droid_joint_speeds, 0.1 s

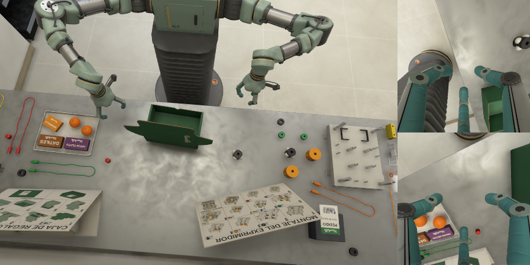R joints 122 46 -124 98 138 -93 33, 504 -295 140, 0 0 -100, 79 61 0, 83, tips 0 -49 146, 43 25 147, -43 25 147. L joints 116 64 -101 123 134 -108 -72, 416 311 161, 14 -1 -99, 96 26 13, 44, tips 0 30 147, 26 -15 147, -26 -15 147. Torso joints 330. Base. Camera 912 102 1149, -30 0 -95, -7 100 2

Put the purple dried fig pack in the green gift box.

[-0.16, -0.05, -0.05, -0.67, 0.10, -0.06, 0.14, 0.42, 0.000, 0.000, 0.000, 0.000, 0.000, 0.000, 0.000, 0.000, 0.000, 0.00, 0.00, 0.00, 0.00, 0.00, 0.00, 0.00, 0.69, 0.000, 0.000, 0.000, 0.000, 0.000, 0.000, 0.000, 0.000, 0.000, 0.000, 0.000, 0.000, 0.00]
